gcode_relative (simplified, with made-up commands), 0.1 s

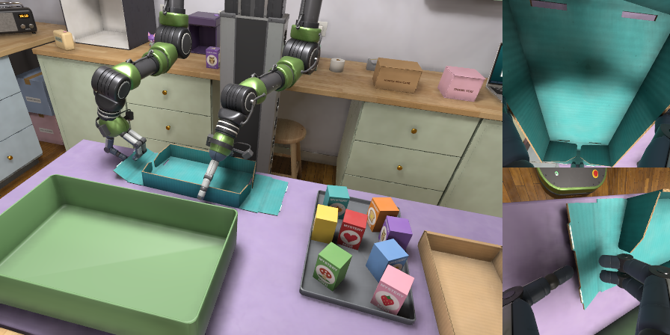R 477 -228 20, 2 39 -92, 5 92 39, 32, tips 0 -25 129, 12 24 130, -12 25 130. L 491 37 21, -2 -20 -98, 100 -4 -2, 126, tips 0 104 126, 12 -104 127, -12 -105 127. Base. Camera 1205 279 577, -81 -15 -57, -23 97 6

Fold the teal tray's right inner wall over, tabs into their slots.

T1 G91 G1 X0.4 Y8.1 Z-0.5 A0.0 B0.0 C0.0 S32.5
T2 M100 (middle) 0.0 0.8 1.3
